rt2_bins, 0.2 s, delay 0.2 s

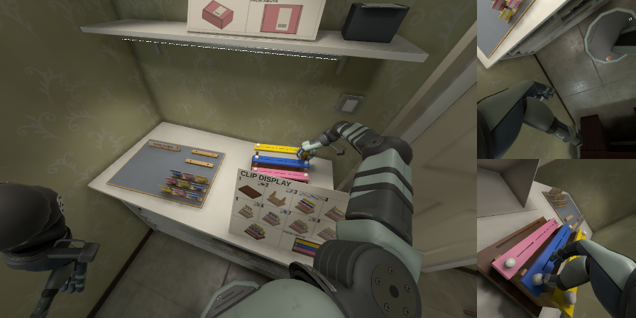R 465 -560 147, 0 1 -100, 56 83 1, 25, tips 13 21 105, 20 58 105, 6 58 105, -8 34 55. L 265 248 337, -71 44 -55, -62 0 79, 81, tips 13 10 103, 18 -89 104, 3 -90 105, -11 -90 102. Base. Head -26 47. Camera 125 -37 718, 61 -29 -73, -43 -90 0

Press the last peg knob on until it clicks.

0 127 128 123 126 127 128 177 128 128 128 128 128 128 128 128 128 128 128 128 128 128 128 128 128 128 0 128 128 128 128 128 128 128 128 128 128 128 128 128 128 128 128 128
